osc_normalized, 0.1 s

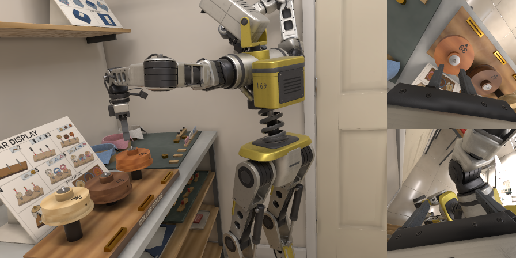R 176 -161 393, -72 -24 -64, -69 19 70, 110. L 202 500 194, -1 1 -100, -93 37 1, 37. Base. Camera -804 872 467, 81 -53 -26, -57 -82 -11

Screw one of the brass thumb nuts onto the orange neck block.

[0.000, 0.000, 0.000, 0.000, 0.000, 0.000, -1.00, 0.100, -0.109, -0.017, 0.000, -0.002, -0.030, 0.33, 0.000, 0.000, 0.000]
